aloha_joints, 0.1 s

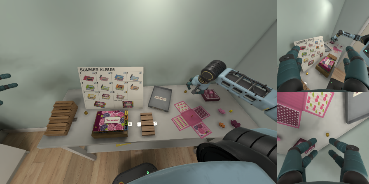R joints -44 73 42 117 56 -80 -10, 413 -512 129, 31 -29 -91, 87 48 14, 29, tips 19 -23 131, 19 23 131, -19 23 131, -19 -23 131. L joints 28 46 15 89 -57 96 -128, 473 301 364, 22 -97 -15, -93 -25 26, 112, tips 19 66 131, 19 -66 131, -19 -66 131, -19 66 131. Torso joints 692. Base. Head -20 49. Camera 126 -28 590, 62 -23 -75, -34 -94 0
[0.483, 0.805, 0.260, 1.561, -1.003, 1.672, -2.233, 1.00, 0.019, 0.066, 0.131, 0.019, -0.066, 0.131, -0.019, -0.066, 0.131, -0.019, 0.066, 0.131, -0.765, 1.281, 0.728, 2.050, 0.981, -1.395, -0.176, 0.26, 0.019, -0.023, 0.131, 0.019, 0.023, 0.131, -0.019, 0.023, 0.131, -0.019, -0.023, 0.131, 0.692, 0.000, 0.000, 0.000, -0.350, 0.850]

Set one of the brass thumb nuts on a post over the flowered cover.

[0.484, 0.804, 0.260, 1.561, -1.003, 1.672, -2.233, 1.00, 0.019, 0.066, 0.131, 0.019, -0.066, 0.131, -0.019, -0.066, 0.131, -0.019, 0.066, 0.131, -0.762, 1.298, 0.719, 2.026, 1.004, -1.381, -0.206, 0.27, 0.019, -0.023, 0.131, 0.019, 0.023, 0.132, -0.019, 0.023, 0.131, -0.019, -0.023, 0.131, 0.692, 0.000, 0.000, 0.000, -0.350, 0.850]
